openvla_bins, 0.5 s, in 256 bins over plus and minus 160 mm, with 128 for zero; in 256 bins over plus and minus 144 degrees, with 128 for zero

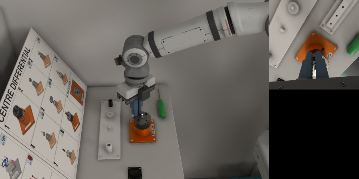R 6 66 1018, 1 76 65, 76 -43 49, 6. Base. Camera 794, -2 -76 -65

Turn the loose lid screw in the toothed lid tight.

132 127 129 128 156 152 48 128 128 128
